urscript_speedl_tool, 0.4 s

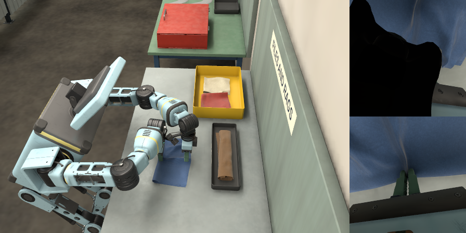R -100 1262 1150, 4 100 -1, -8 0 -100, 6. L 27 1236 1143, -4 100 0, 8 0 100, 46. Base. Camera 1276, -2 65 76, 100 3 0

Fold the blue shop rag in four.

speedl(in_tool([0.001, 0.000, -0.039, 0.00, 0.00, 0.00]), a=5) # right
rq_move(239) # right
speedl(in_tool([0.000, -0.004, 0.034, 0.00, 0.00, 0.00]), a=5) # left
rq_move(148) # left
set_base([0.000, 0.000, 0.000])
